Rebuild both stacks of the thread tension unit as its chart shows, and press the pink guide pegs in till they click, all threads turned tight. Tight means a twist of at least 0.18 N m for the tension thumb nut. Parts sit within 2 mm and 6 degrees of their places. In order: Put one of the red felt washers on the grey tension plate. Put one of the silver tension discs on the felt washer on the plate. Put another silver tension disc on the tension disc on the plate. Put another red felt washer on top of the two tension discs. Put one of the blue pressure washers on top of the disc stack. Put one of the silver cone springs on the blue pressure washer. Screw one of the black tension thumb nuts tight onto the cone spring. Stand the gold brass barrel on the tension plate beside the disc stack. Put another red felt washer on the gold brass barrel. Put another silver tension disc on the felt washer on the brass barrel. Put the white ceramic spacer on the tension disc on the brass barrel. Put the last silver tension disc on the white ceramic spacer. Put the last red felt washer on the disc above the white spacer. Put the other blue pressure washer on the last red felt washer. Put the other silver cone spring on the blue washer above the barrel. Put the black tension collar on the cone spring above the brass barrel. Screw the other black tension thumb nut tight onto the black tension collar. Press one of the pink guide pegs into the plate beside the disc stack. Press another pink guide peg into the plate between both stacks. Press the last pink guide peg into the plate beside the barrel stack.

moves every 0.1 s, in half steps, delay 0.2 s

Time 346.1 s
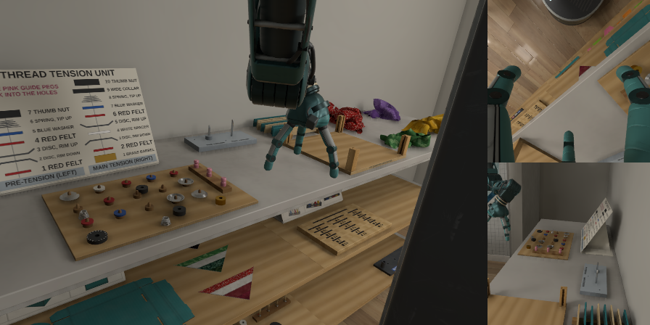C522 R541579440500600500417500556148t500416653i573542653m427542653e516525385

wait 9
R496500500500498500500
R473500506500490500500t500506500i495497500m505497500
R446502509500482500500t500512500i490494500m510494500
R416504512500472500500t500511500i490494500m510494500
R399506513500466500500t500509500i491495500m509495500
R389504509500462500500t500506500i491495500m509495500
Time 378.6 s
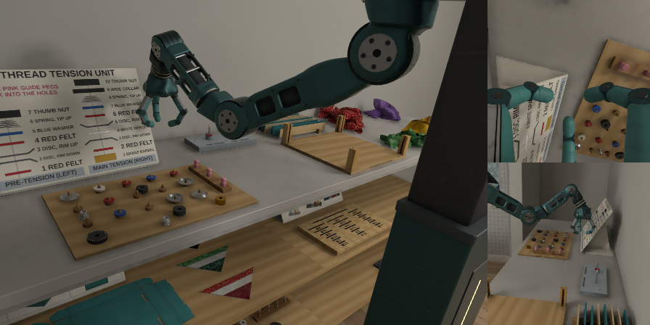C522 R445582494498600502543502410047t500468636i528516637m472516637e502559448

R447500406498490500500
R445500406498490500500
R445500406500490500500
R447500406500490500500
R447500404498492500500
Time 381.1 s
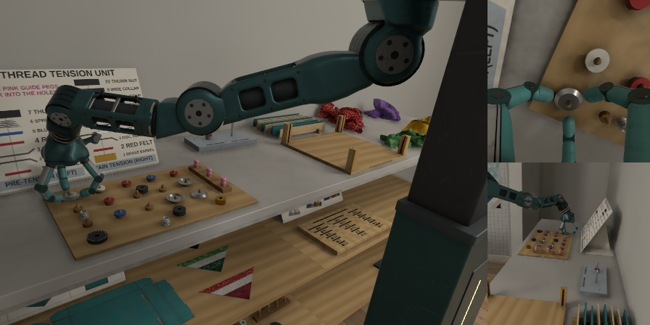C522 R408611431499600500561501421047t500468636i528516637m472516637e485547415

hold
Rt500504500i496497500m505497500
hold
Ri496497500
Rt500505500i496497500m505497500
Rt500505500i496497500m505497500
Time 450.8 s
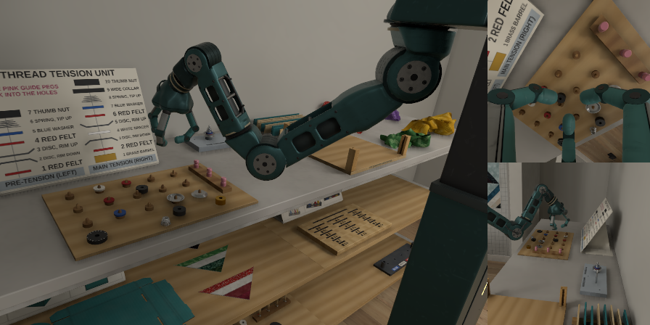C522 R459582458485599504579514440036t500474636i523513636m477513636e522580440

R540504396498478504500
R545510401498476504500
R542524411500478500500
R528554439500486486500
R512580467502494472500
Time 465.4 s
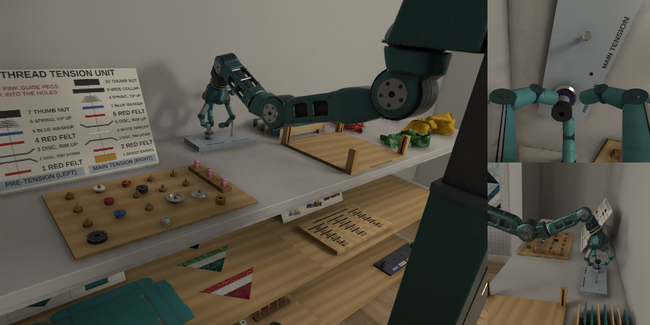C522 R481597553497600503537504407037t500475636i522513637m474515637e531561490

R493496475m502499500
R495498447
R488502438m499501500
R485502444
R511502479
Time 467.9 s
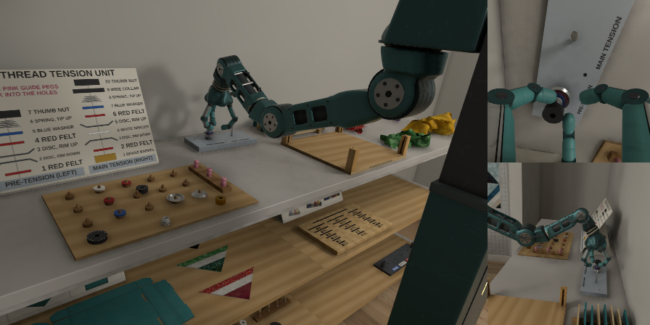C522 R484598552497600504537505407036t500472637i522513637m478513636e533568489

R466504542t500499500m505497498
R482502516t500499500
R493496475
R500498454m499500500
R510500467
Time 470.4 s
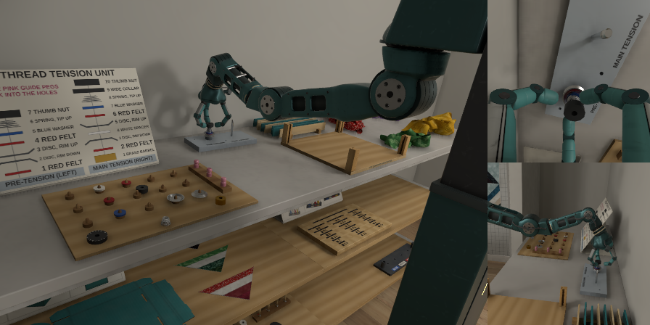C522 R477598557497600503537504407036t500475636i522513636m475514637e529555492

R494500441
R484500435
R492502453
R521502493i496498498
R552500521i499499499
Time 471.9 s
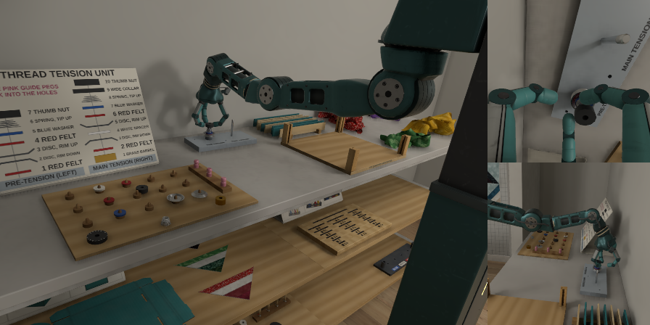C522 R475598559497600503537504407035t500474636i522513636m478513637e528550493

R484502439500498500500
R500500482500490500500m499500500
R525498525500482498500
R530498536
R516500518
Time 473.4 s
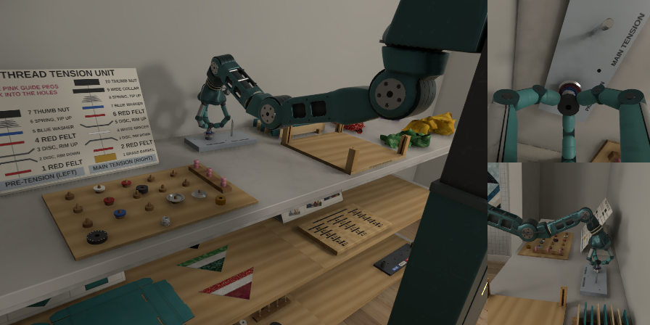C522 R478597552497600504545505411027t500478637i519511637m481511637e530563489

R500500500500504500500
R500500500498524502500
R500498500498548502500
R500498500498562502500m511493492
R500500500498564502500t500508495i488493492m512493491
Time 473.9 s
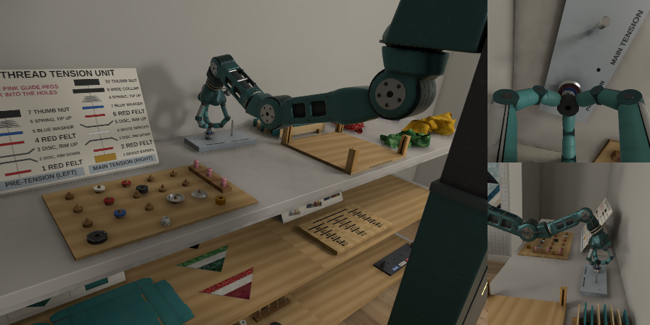C522 R478598552496600503538505408024t500479635i517510635m483510636e530563489

R500498500498564502500t500510494i487492490m514492490
R500498500500560502500i485491490m515491489
R500498500500538500500i486491490m515491489
R500498500500514500500t500510494m515491489
hold
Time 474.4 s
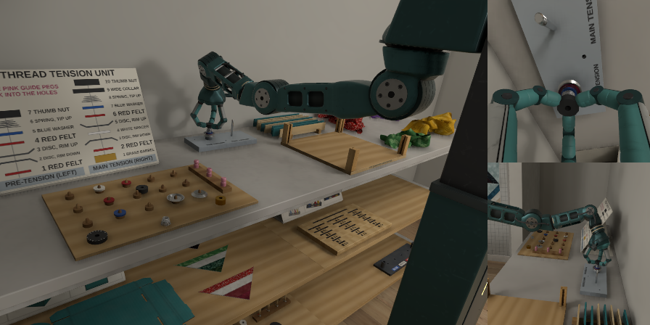C522 R478598552497600503488503401024t500479635i517510635m483510636e524551488

hold
R500496500t500505497i492495496m508495495
Rt500499500i499500500m501500500
R500494502i501500500m499500500
Rt500499499m499501499
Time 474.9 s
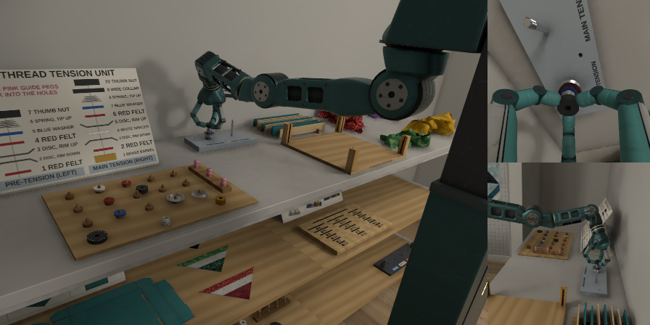C522 R478598552497600504477503403024t500479635i517510636m483510636e524548488

Rt500498499i501501499m499501499
Rt500497500i501501499m498501499
Ri502501499m497502500
Ri502501499m498501500
R500500498500496500500
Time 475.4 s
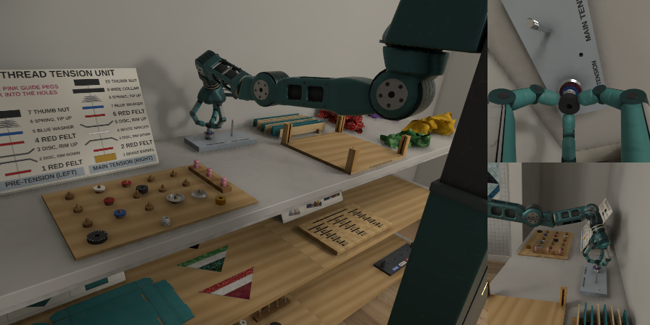C522 R478597553497600504477503403031t500475635i520512636m480512636e524547489

R500500498500474500500i501501500m499501500
R500502500500450498500t500499501i501501501
R502502500502440498500
R502500500502438498500
R500500500502436498500
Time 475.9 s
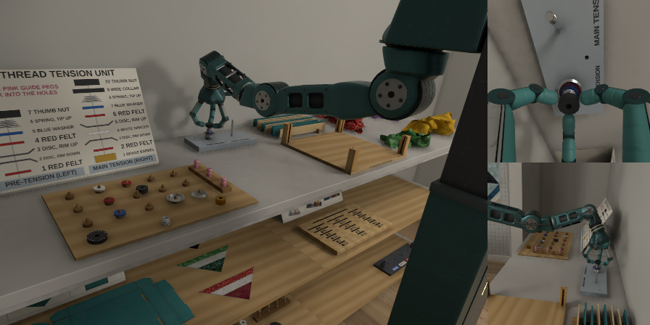C522 R478597552497600504501504400035t500474636i522513635m478513636e525554488

R500500500502440498500t500501500
R500502500502464498500
R502502500500488500500
R500502500
hold
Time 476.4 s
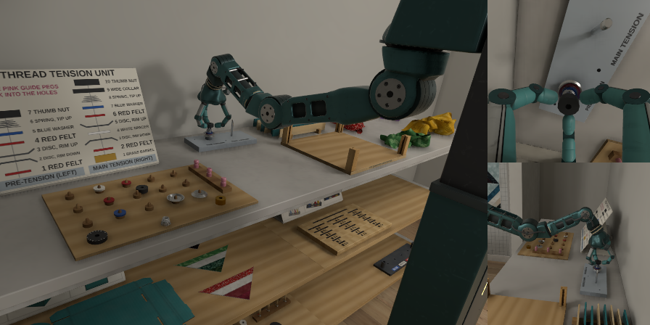C522 R478597552497600504545505411035t500474636i522513636m477513636e530563489

R500502500500500500500
Rt500502500i498499500m502499500
Rt500505500i496498500m504498500
hold
Rt500504500i496498500m504498500
Rt500498500i496498500m504498500
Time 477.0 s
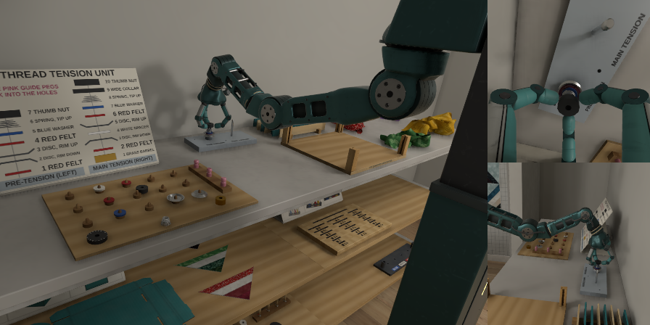C522 R478598552497600504545505411031t500476636i521512636m479512636e530563489

Rt500501499i497499499m503498499
Rt500506496i491495494m509495494
Rt500512493i486492489m514492489
R500500500500504500500t500512492i485491488m515491488
R500498500500526502500t500511493
R500498500498548502500i486492490m514491490
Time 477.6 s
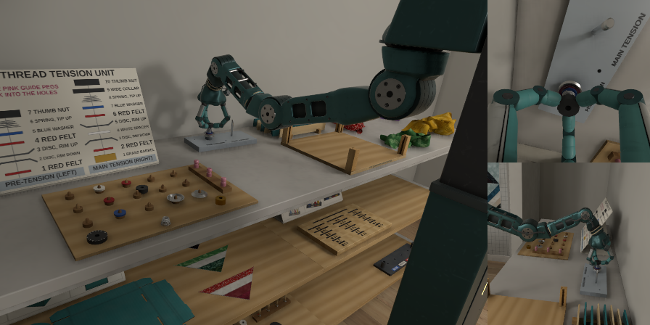C522 R478598552497600504545505411024t500479635i517510635m482510635e530563489

R500496500498560502500
R500496500498564502500t500510494
R500496500498566502500
R500496500498560502500
R500496500500538502500
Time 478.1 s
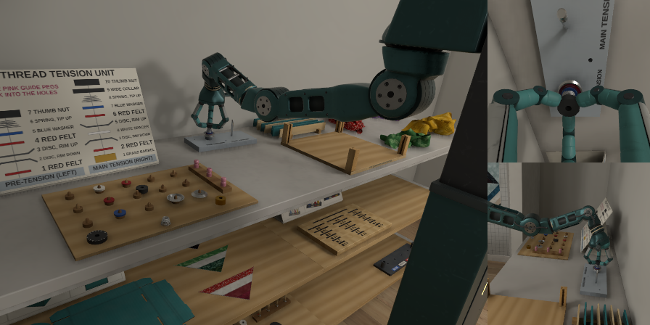C522 R478598552497600503500503400024t500479635i517510635m483510635e527558488

hold
R500496498500504500500
hold
hold
Rt500508496i489493494m511493492
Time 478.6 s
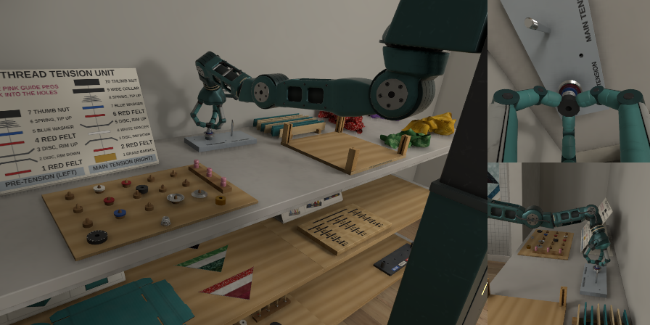C522 R478598553497600504478503403024t500480635i517510635m482510635e524549488

Rt500503499i496498498m504497498
R500494500t500499500i501500500m500500501
R500494500m499500500
Rt500498499i501501499m499501499
R500498498500502500500t500498499i501501499m498501499
Rt500496500i502501499m497502499
Rt500497500i502501499
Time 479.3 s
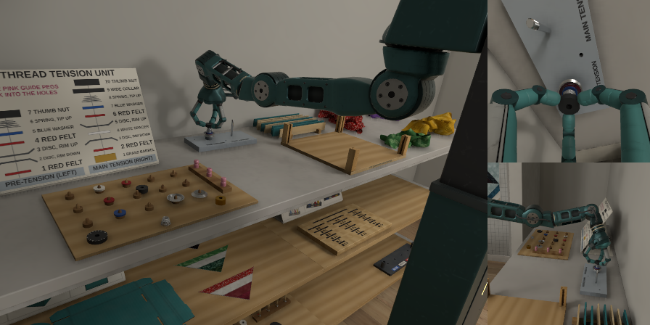C522 R478597553497600504478503403028t500478636i519511636m481511637e524548489

Ri501501500
Rt500499501i501501501
R502492500m499500501
R502476500i501501501
R500458500
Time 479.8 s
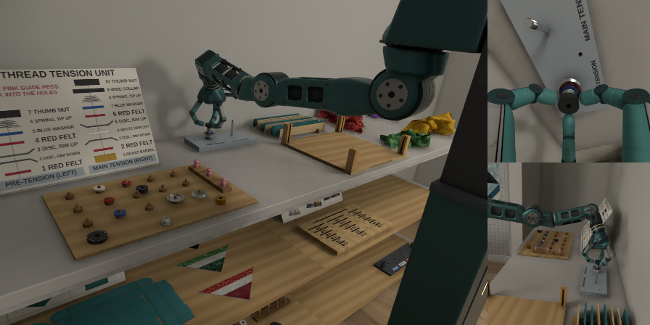C522 R478597552497600504477503403035t500474636i522513635m478513636e524548488

R500444500
R500444500502500502500
R500456500
R500474498
R500488498500500500500
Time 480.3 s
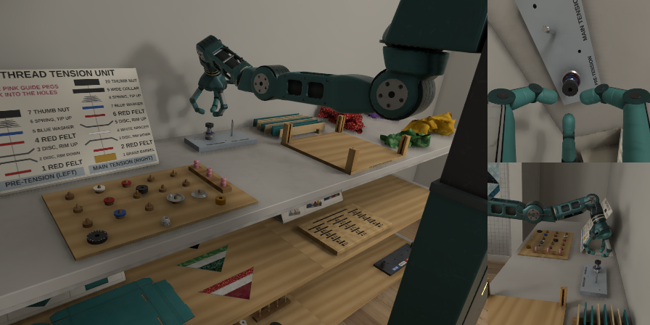C522 R478585553495600505477504403036t500473636i523513636m477513636e523543489

hold
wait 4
R500502502e502500498
Re502496498
Re501494496
Re502494496
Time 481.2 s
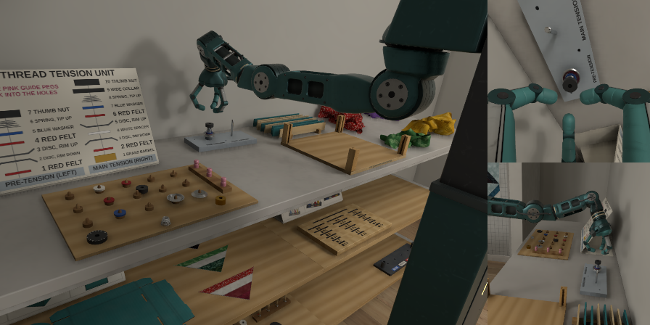C522 R478583552495600505477504403036t500473636i523513636m477513636e523542489

Re502494496
Re502492496
Re502492496
Re502492496
Re502490496
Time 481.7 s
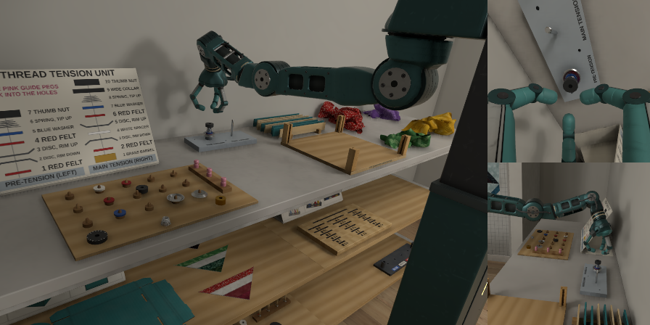C522 R478583552495600505477504403036t500473636i523513636m477513636e524540489

Re502488496
Re502488496
Re502488496
Re502486496
Re502484496
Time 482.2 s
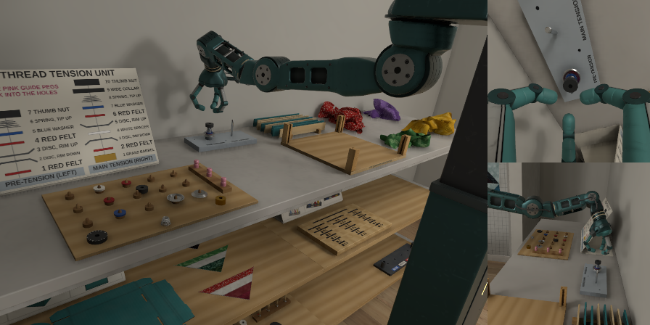C522 R478583552495600505477504403036t500473636i523513636m477513636e524537488

Re502484496
Re502484496
Re502482496
R500498500e502480496
Re502478496
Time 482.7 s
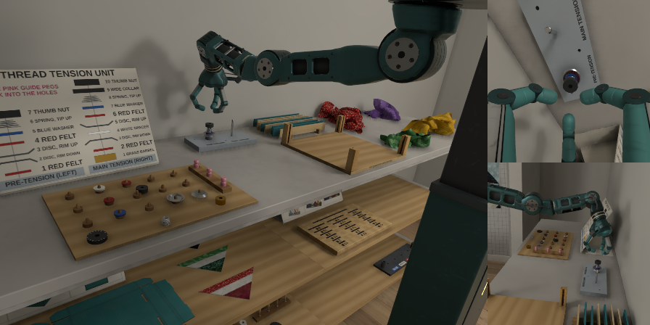C522 R478583552495600505477504403036t500473636i523513636m477513636e524533488

Re502476498
R500500500e502476498
Re500484498
hold
Re500500498
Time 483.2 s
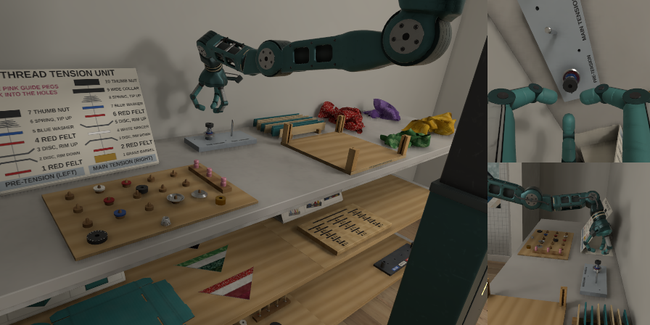C522 R478583552495600505477504403036t500473636i523513636m477513636e525527488

hold
hold
R500498500
E501500
E515500
E543501
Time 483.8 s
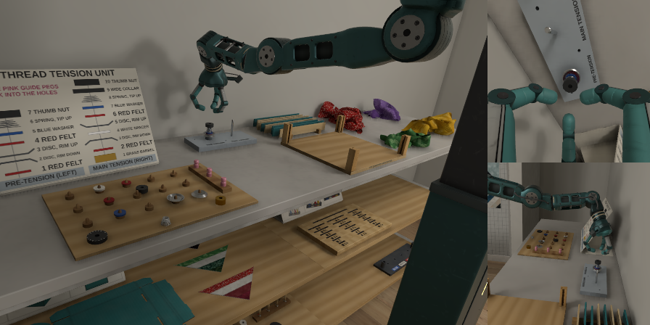C522 R478583552495600505477504403036t500473636i523513636m477513636e525526488

E578502
E609503
E629503
E634503
E623503
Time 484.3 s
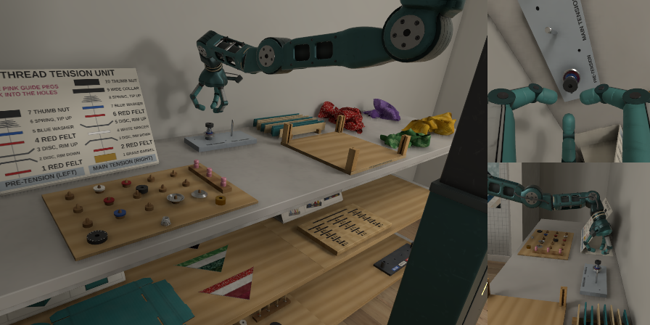C522 R478583552495600505477504403036t500473636i523513636m477513636e525526488

E598503
E562502
hold
hold
hold
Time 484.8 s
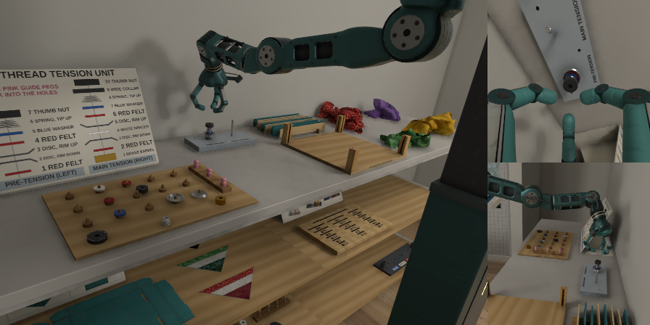C522 R478582552495600505477504403036t500473636i523513636m477513636e525526488

hold
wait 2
R503500482503498501500t500502500i499499501m501499500
R506500464503496501500t500502499i498499499m503498498
R508502451501494502500t500501500i499499500m501499500
R511498436501492502500
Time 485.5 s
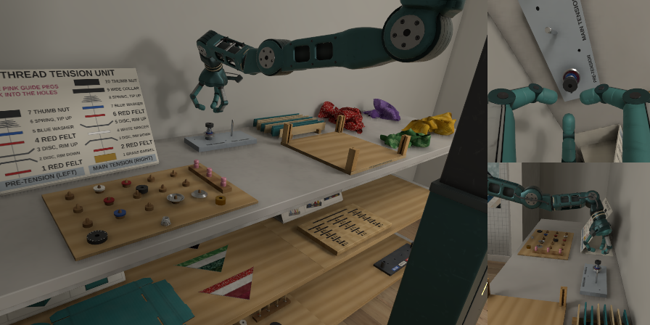C522 R478582551495600506477504403036t500474636i523513636m477513636e525530486

R514502415502490503500i500500501
R518502401504488502500
R517500392504486502500
R519500387502486503500
R519502387502484503500
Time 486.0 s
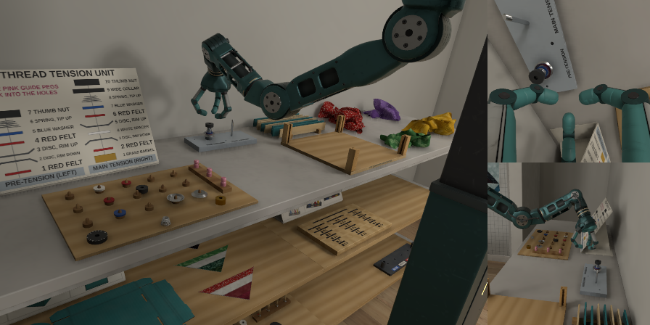C522 R481582532492599508485507401033t500475636i521512636m478512636e530554474

R519502387502482503500
R519500387502480503500
R519500387502480503500
R519502387502478503500
R518502385502478503500
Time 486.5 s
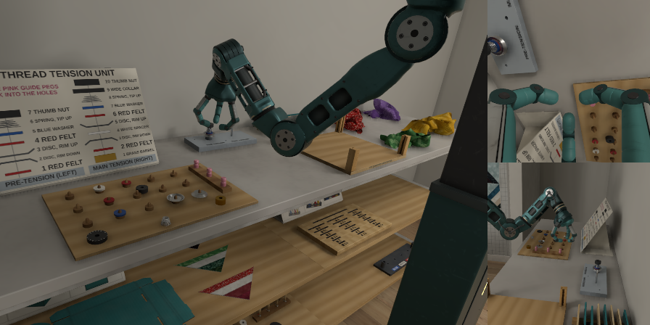C522 R486582503486598510500510401033t500475636i521512637m478512636e538571456

R519500387500476504500
R519500387500474504500
R519500387500472504500
R519500387500470504500
R517502388500468504500
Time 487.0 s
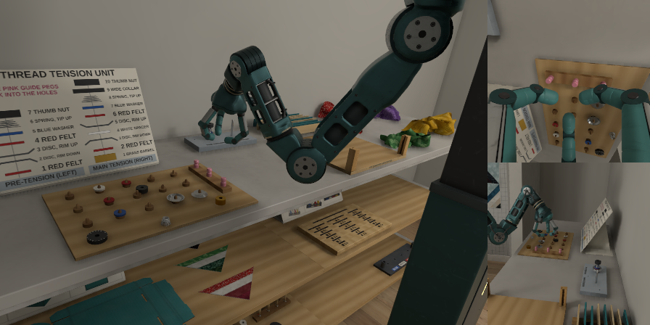C522 R491582472479597509520513403033t500475636i521512637m478512636e546580440

R515512396500468500500
R512526411499472494500
R506548440495482484500
R502568471494492471500
R497574490495498468500
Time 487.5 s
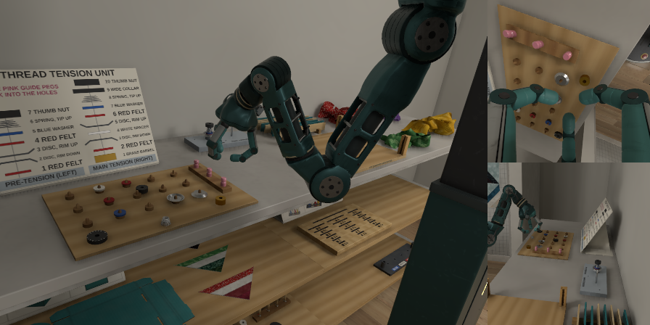C522 R495585444476597504545515412033t500475636i521512637m478512636e556585429

R495562499495500473500
R498540501497500483500
R500518500
R502504499501500497500
hold
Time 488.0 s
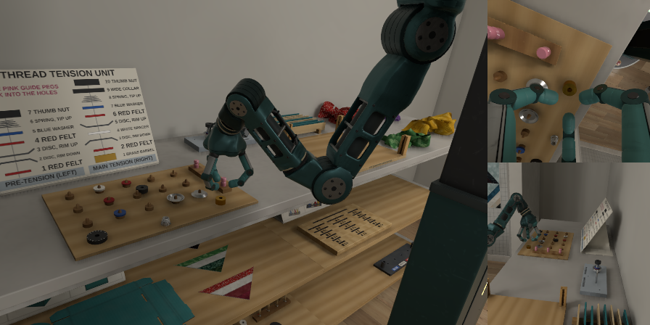C522 R496601441499600500550500413033t500475636i521512637m478512636e556585429

R500500500500500500500
R498508501
R500522500
R503536501
R500540500
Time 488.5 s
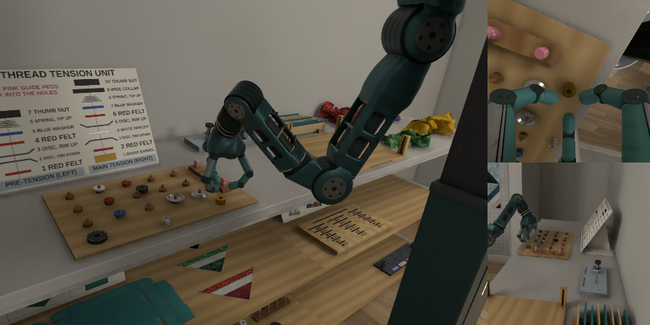C522 R496602440500600500550500413033t500475636i521512637m478512636e556585429

R500536500
R500524500
R500512500
R500504500
R500502500
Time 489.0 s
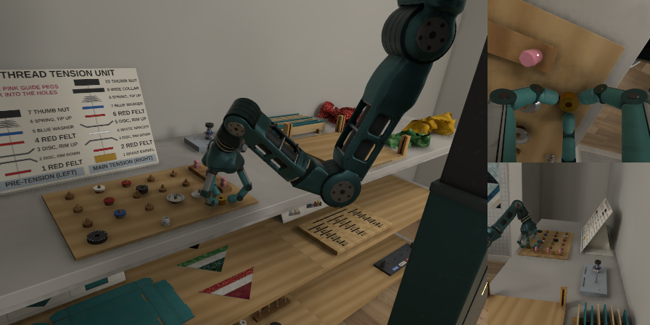C522 R496611440500600500550500413033t500475636i521512637m478512636e561587429

Rt500503500i497499500m502499500
Rt500505500i496497500m504498500
Rm504498500
Rt500504500i495497500m504498500
Rt500503500i495497500m504498500
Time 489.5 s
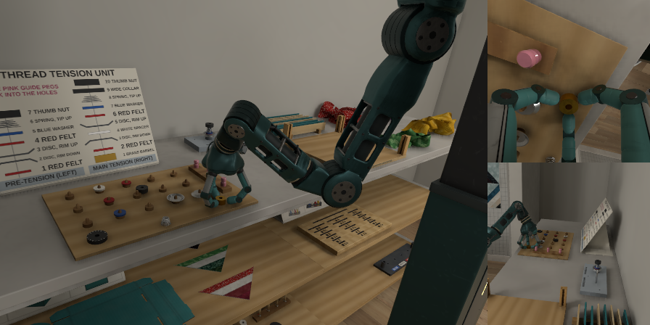C522 R496612440500600500550500413029t500478636i519511637m480512636e562587429

Rt500498500i500500499m504497500
Rt500500499i498499498m502499499
Rt500503497i495497496m504498496
hold
hold
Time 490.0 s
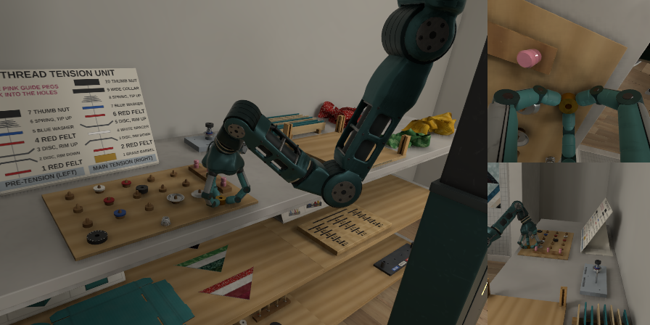C522 R496611440500600500550500413023t500479636i517510637m484509637e562587429

R500488500t500503499i495497497m503498498
R500474500
R500458500499500503500
R502442499500500507500
R503422501502500520500
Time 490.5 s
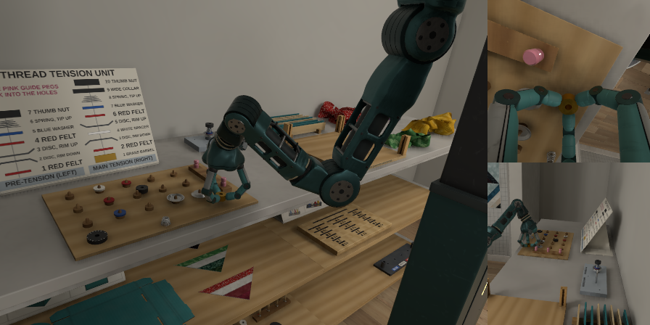C522 R496608440500600500550500413022t500480636i517510636m484509635e560586429

R504410502504500530500
R505414513505502532500
R503426528505504527500t500503498i494496496m504497498
R502454562504510514500t500504498i494495496m505497498
R500478593503516501500i493495496
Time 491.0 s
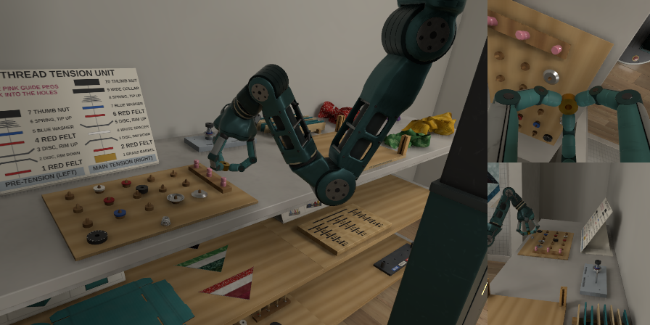C522 R496589442480598502548512413022t500480636i517510636m484509635e558586429

R500494609503518493500i494495496m505497497
R501498611502518492500i495496497m504497497
R503500610502516492500i494495496m505496497
R502498608503514493500i494495496
R502500608501512495500i494495496
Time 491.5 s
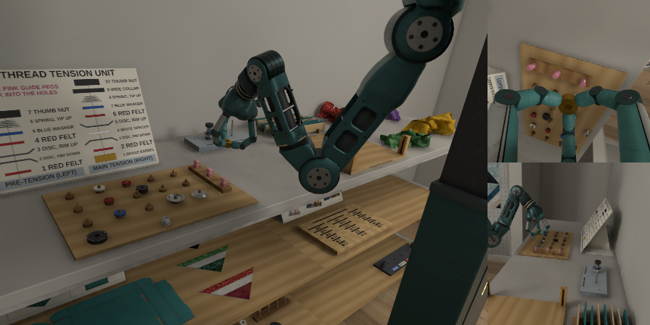C522 R496583465479597507536515408021t500480636i516509636m484509636e552583437

R500500609500512493500i494495496
R501500611500510493500i494495496m505496497
R500498609501508495500i494495496m505496497
R502498608500506496500i494495496m505496497
R502498608500506496500i494495496m505496497
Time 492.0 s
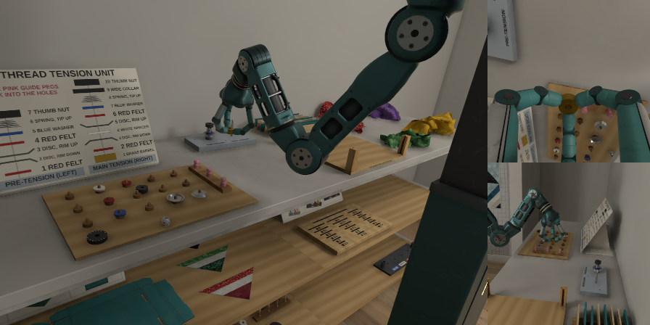C522 R497583497487599509526513404021t500480636i516509636m484509636e547578452

R501500611499504494500i494495496m505496497
R500500609499502494500i494495496m505496497
R500500609500502496500i494495496m505496497
R500498609498502497500i494495496m505496497
R500498609498500497500t500504497i494494496m505496496
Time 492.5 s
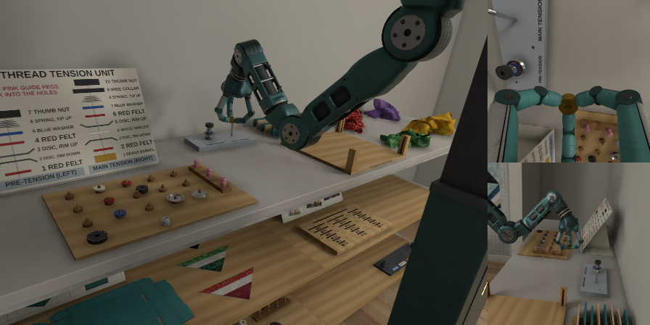C522 R497583527493599507523509403021t500480636i516509636m484509636e544569469

R500498609498498497500i494494496m505496496
R500500609498498497500i494494496m505496497
R498498606498496497500t500504498i494494496m504496497
R498498587499496498500i494494496m504496497
R498498564500498500500i494494496m504496497
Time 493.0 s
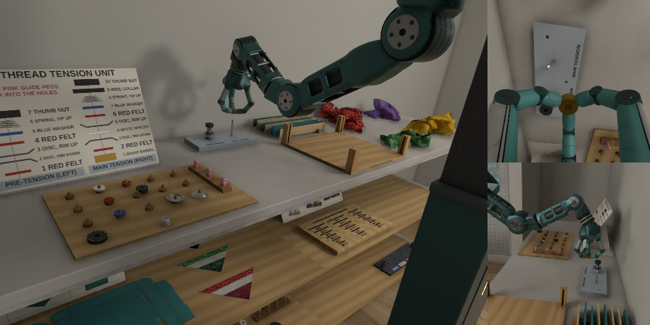C522 R498583556497600503524504403021t500480635i516509636m484509636e542553487

R498500532i495494496m504496497
Ri495494496m504496497
Ri496495497m503497498
Rt500503498i497496497m502497498
Ri497495497m502497498
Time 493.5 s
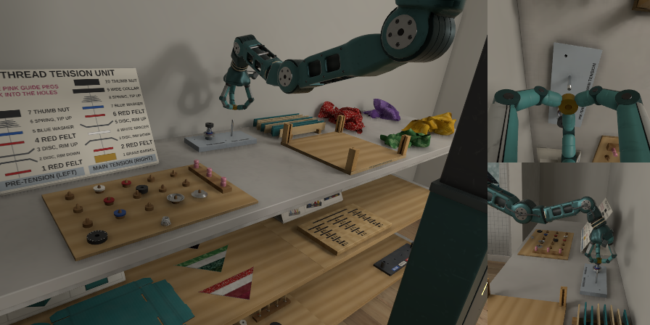C522 R498583567498600502525503403021t500480636i516509636m484509636e541539496

Ri496495497m502497498
R500506500i496495497m502497498
R500516500i496495497m502497498
R499524498i496495497m502497498
R499528498t500503499i496495498m502497499
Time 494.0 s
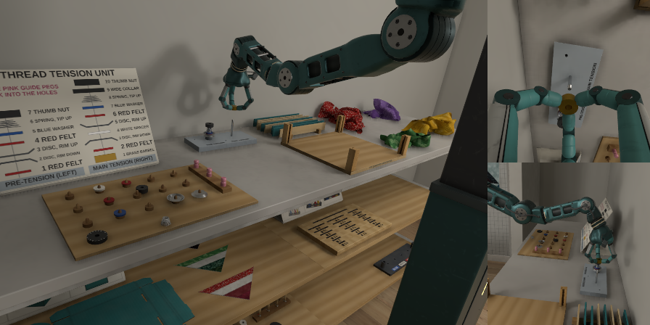C522 R498583567498600503525503403022t500480635i516509636m484509636e541539495

R500528500i496495498m502497499
R500528500i496495497m502497498
R500526500i496495497m503497498
R500524500i496495497m503497498
R500522500i497495497m502497498
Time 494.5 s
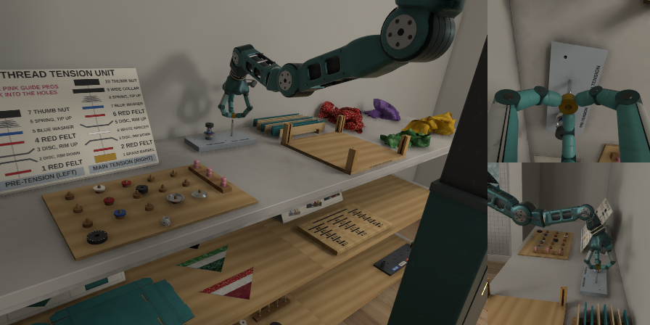C522 R498591567498600503525503403022t500480636i516509637m484510636e541541495

R500528500i497495497m502497498
R500532500i497495497m502497498
R500532500i497495497m502497498
R500532500i496495497m502497499
R500532500i496495497m502497499
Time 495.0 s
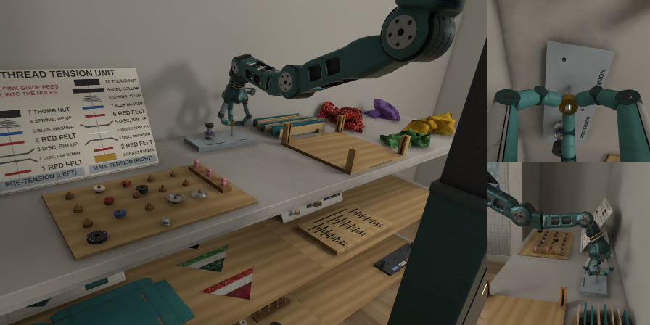C522 R498599567498600503525503403022t500480636i516509636m484510636e541542494

R500532500t500503498i497495497m502497499
R500530500i497495497m502497498
R500526500i497495497m502497498
R500514500i497495497m502497498
R500506500i497495497m502497498
